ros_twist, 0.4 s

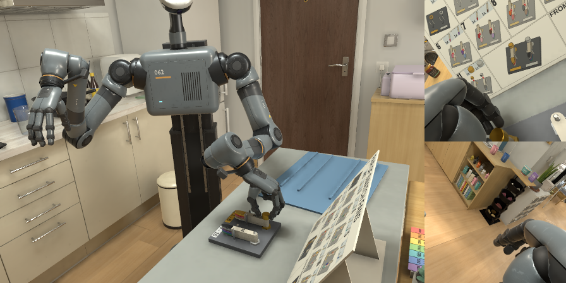R 480 -301 324, 0 1 -100, 100 0 0, 96, tips 17 -13 122, 29 106 123, 6 107 125, -18 107 121. L 511 288 66, 0 0 -100, -22 -98 0, 22, tips 17 -27 123, 25 -65 125, 6 -66 124, -13 -40 66. Base. Camera 1338 241 596, -93 -10 -34, -8 99 -7

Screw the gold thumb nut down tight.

right_twist: {linear: {x: 0.000, y: 0.000, z: 0.000}, angular: {x: 0.00, y: 0.00, z: 0.00}}
right_gripper: {position: 0.096}
right_thumb: {thumb_x: 0.000, thumb_y: 0.000, thumb_z: 0.000}
right_index: {index_x: 0.000, index_y: 0.000, index_z: 0.000}
right_middle: {middle_x: 0.000, middle_y: 0.000, middle_z: 0.000}
right_ring: {ring_x: 0.000, ring_y: 0.000, ring_z: 0.000}
left_twist: {linear: {x: 0.000, y: 0.000, z: -0.003}, angular: {x: 0.00, y: 0.00, z: -0.44}}
left_gripper: {position: 0.013}
left_thumb: {thumb_x: 0.001, thumb_y: -0.017, thumb_z: -0.002}
left_index: {index_x: 0.000, index_y: 0.010, index_z: -0.002}
left_middle: {middle_x: 0.000, middle_y: 0.012, middle_z: -0.003}
left_ring: {ring_x: 0.000, ring_y: 0.000, ring_z: 0.000}
cmd_vel: {linear: {x: 0.000, y: 0.000}, angular: {z: 0.000}}
